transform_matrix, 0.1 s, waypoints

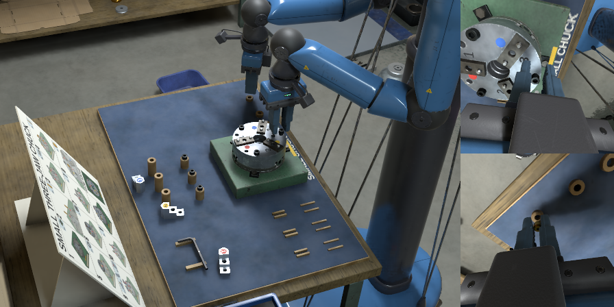R 269 -229 56, 0 0 -100, 50 87 0, 12. L 296 7 117, 0 0 -100, -100 0 0, 20. Base. Camera 933 1249 1250, -29 -69 -66, -93 35 4
right matrix: -0.868 0.497 0.001 0.269 0.497 0.868 -0.001 -0.229 -0.001 -0.001 -1.000 0.056; gripper: 0.012
left matrix: 0.000 -1.000 -0.002 0.296 -1.000 0.000 0.000 0.007 0.000 0.002 -1.000 0.117; gripper: 0.020
base: 0.000 0.000 0.000

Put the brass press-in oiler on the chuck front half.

right matrix: -0.966 0.259 -0.002 0.281 0.259 0.966 0.001 -0.197 0.003 0.001 -1.000 0.116; gripper: 0.000
left matrix: -0.001 -1.000 0.000 0.286 -1.000 0.001 -0.001 -0.005 0.001 0.000 -1.000 0.117
